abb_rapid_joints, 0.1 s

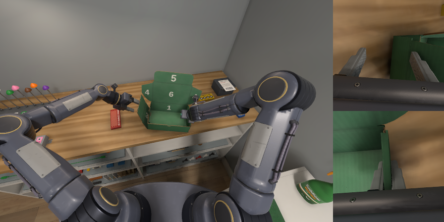R joints -2 42 8 111 -107 23 106, 548 -127 26, 56 6 -83, -3 -100 -9, 9. L joints 47 54 58 87 -28 48 10, 567 178 87, 23 -64 -73, -3 -76 65, 76. Torso joints 484. Base. Head 0 50. Camera 49 1 673, 64 0 -77, 0 -100 0
T_ROB_R: MoveAbsJ [-2.3,41.7,8.0,111.5,-107.3,23.3,105.6], vmax, fine, tool0;
T_ROB_R: g_MoveTo 8.7;
T_ROB_L: MoveAbsJ [46.9,53.9,57.9,87.1,-28.5,47.7,10.0], vmax, fine, tool0;
T_ROB_L: g_MoveTo 76.5;
Set_torso [484.1];
Set_base [0.0,0.0,0.0];
Set_head [0.1,50.1];

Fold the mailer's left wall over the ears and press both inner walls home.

T_ROB_R: MoveAbsJ [-4.6,43.9,7.6,111.4,-110.6,29.0,108.6], vmax, fine, tool0;
T_ROB_R: g_MoveTo 0.2;
T_ROB_L: MoveAbsJ [46.4,55.6,58.3,88.4,-27.2,45.1,10.3], vmax, fine, tool0;
T_ROB_L: g_MoveTo 76.8;
Set_base [0.1,0.1,0.0];
